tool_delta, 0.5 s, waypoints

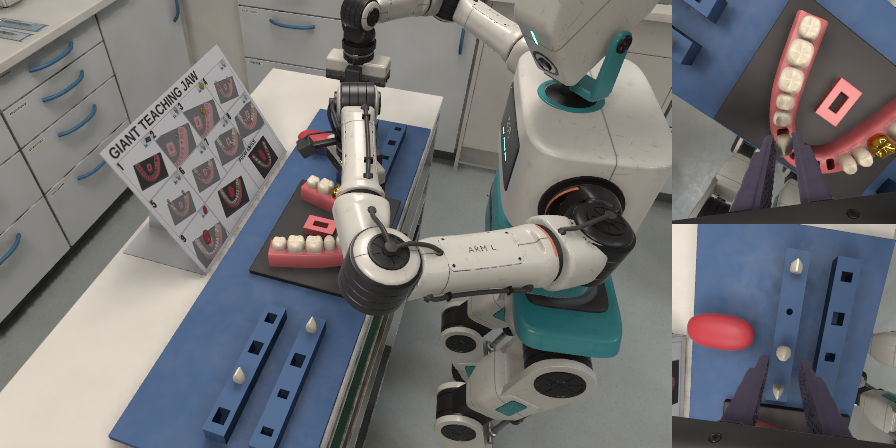R 48 680 1009, 0 100 0, 95 0 -32, 37. L 34 689 696, 0 100 0, -43 0 90, 21. Base. Camera 799, 0 70 71, 100 0 0

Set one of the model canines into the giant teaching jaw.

R500500500 L501499521500500500479 B500500500
